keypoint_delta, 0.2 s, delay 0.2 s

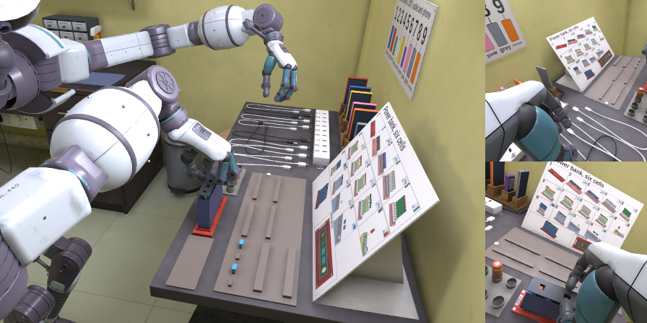R -54 478 723, 0 99 10, 96 2 -28, 10, tips 23 36 134, 26 76 135, 9 56 79. L 116 408 1155, -21 95 -22, -73 -1 68, 30, tips 21 -32 153, 30 -83 155, 6 -83 154. Base. Camera 578, 2 50 87, 100 -4 0

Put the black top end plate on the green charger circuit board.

R499498500510501497491500502t501509497i501493497m500500500 L500500500503500498496500504t500499500i500500500m500500501 B500500500
